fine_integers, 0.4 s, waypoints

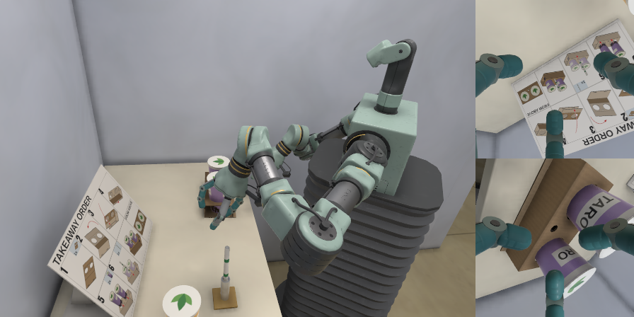R 415 41 945, 53 36 -76, 66 39 64, 45, tips 0 -30 132, 26 15 133, -27 15 133. L 365 443 1085, 32 19 -93, -45 89 2, 69, tips 0 46 147, 35 -20 147, -36 -21 147. Base. Camera 40 1038 1677, 35 -78 -52, -90 -44 5
41527,4143,94487,13106,23510,8787,4460,0,-3001,13247,2600,1550,13260,-2650,1534,13269,36481,44326,108461,-6347,26957,1556,6921,0,4633,14684,3493,-1989,14668,-3571,-2072,14697,0,0,0

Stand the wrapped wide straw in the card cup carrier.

41511,4150,94490,13101,23508,8779,4469,0,-3079,13183,2595,1539,13268,-2593,1582,13226,30901,47494,106402,-7724,29582,341,3839,0,2596,14692,2282,-1311,14669,-2414,-1408,14701,-2,1,4
